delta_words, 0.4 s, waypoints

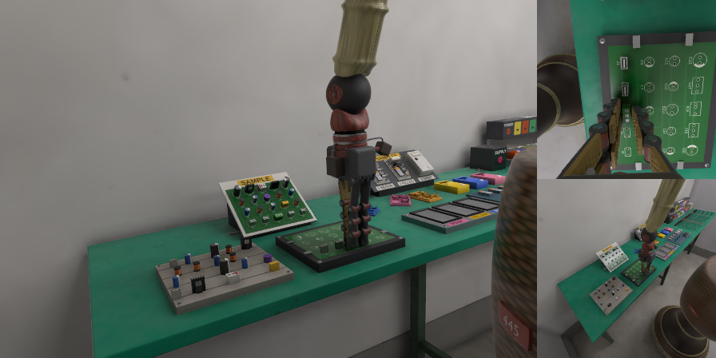R 151 272 713, 1 100 0, -45 1 89, 16. Base. Camera 1111, -1 20 98, 100 7 0

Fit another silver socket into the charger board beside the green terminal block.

R left 3 up 24 near 1 B500500500
